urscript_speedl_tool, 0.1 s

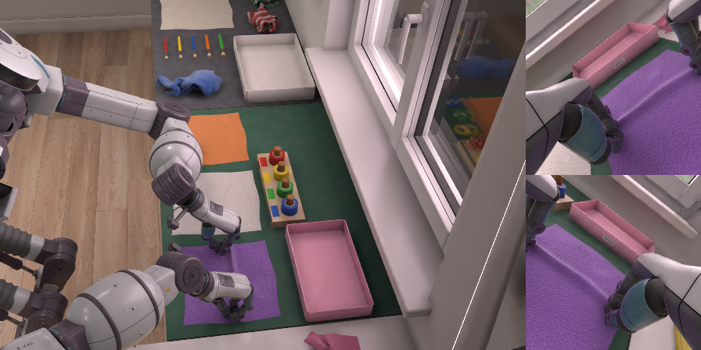R -24 1265 840, 2 100 1, 97 -2 26, 0, tips 21 47 155, 30 61 154, 6 60 155. L -56 1267 1039, 2 100 0, -100 2 -5, 0, tips 21 -46 152, 30 -58 153, 6 -56 152. Base. Camera 1287, 3 69 72, 100 -4 0

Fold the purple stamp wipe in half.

speedl(in_tool([-0.003, 0.000, 0.001, 0.00, 0.00, 0.00]), a=5) # right
rq_move(255) # right
set_thumb([-0.001, -0.012, -0.007]) # right
set_index([0.000, 0.000, 0.000]) # right
set_middle([0.000, 0.010, 0.000]) # right
speedl(in_tool([-0.002, -0.003, 0.004, 0.00, 0.00, 0.00]), a=5) # left
rq_move(255) # left
set_thumb([-0.003, 0.017, 0.007]) # left
set_index([0.001, -0.020, 0.010]) # left
set_middle([-0.002, -0.012, 0.002]) # left
set_base([0.000, 0.000, 0.00])
